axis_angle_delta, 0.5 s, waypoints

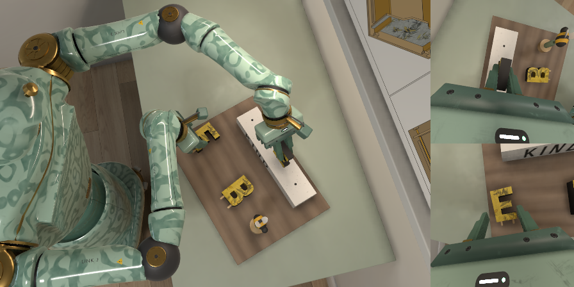R 466 152 64, 31 27 -91, 65 -76 0, 61. L 705 93 121, 25 -38 -89, -83 -55 0, 17. Base. Camera 568 -231 1090, -4 33 -94, 100 6 -2

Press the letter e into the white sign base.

right position: 0.0 -0.1 0.0
left position: 0.2 0.0 -1.0; rotation: -0.95 -0.30 0.00 1.3; gripper: 0.8
base: 0.0 0.0 0.0
